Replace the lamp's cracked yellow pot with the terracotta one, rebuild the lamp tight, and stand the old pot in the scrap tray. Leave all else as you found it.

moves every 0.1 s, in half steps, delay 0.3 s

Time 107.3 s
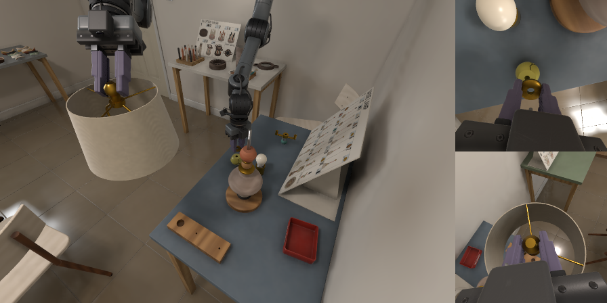C543 R448544334504569428400499494026e423530458 L512642409500600500415499447028e532554489

L488408459500494500500
L494410456500494500500
L501412449
L508416442501496501500
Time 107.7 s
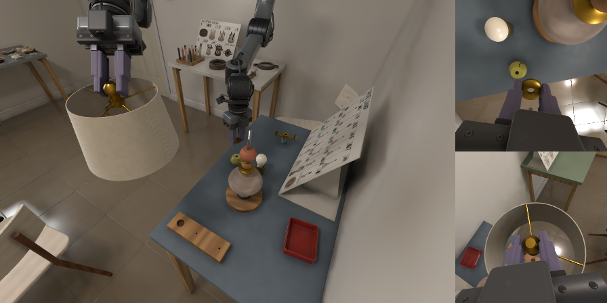C543 R448544334504569428400499494026e423530458 L509622399500600500417500443028e534553483

L515422435501494501500
L519426431500494500500
L522430428499494499500
L524434424
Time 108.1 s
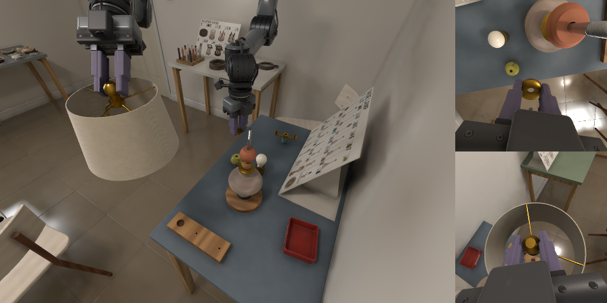C543 R448544334504569428400499494026e423530458 L511603386499600500420500440028e535547471

L522442431500496500500
L518454447500496500500
L512472463
L507484479
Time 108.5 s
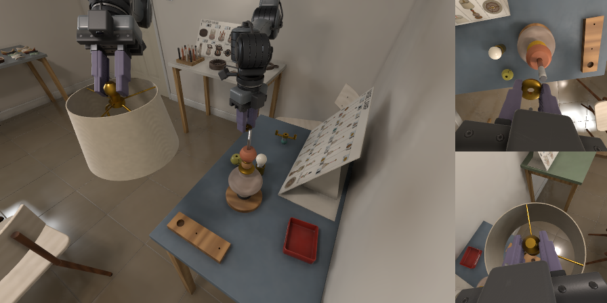C543 R448544334503569428400499494026e423530458 L516588370500600501422500437028e535538457

hold
hold
hold
hold
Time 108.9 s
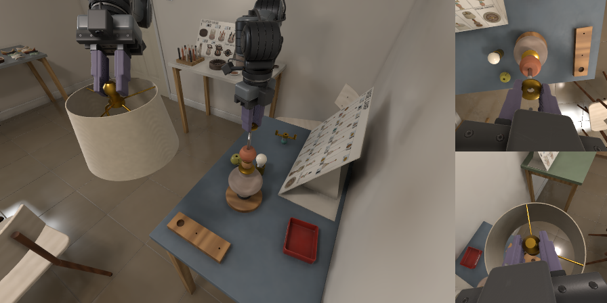C543 R448544334504569428400499494026e423530458 L518585366500600500423500437028e535534453

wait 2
L500502500
L499506501
L496508504
L496510504
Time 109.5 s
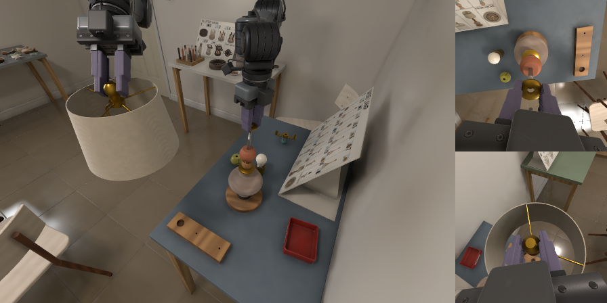C543 R448544334504569428400499494026e423530458 L518585366500600500423500437028e535534453

L499510501
L501510499
L501510499
hold
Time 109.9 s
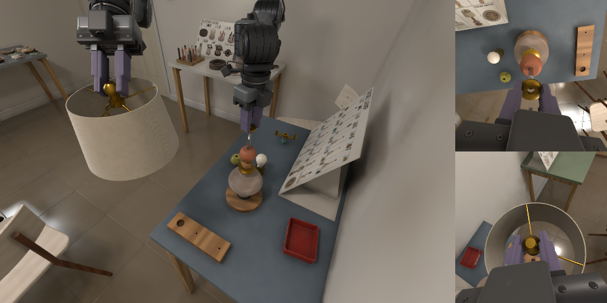C543 R448544334504569428400499494026e423530458 L517587367500600500423500437028e535535454

hold
L500504500
L500526500
L499550499
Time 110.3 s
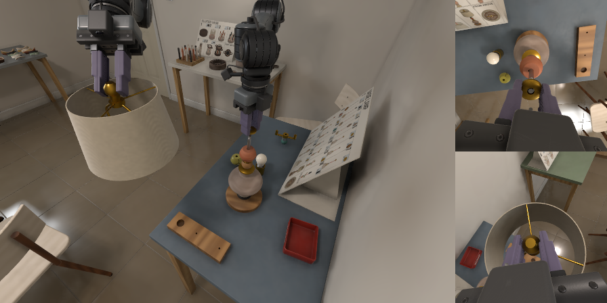C543 R448544334504569428400499494026e423530458 L517589367500600500423500437028e534535454

L500562500
L500562500
L500550500
L499534499
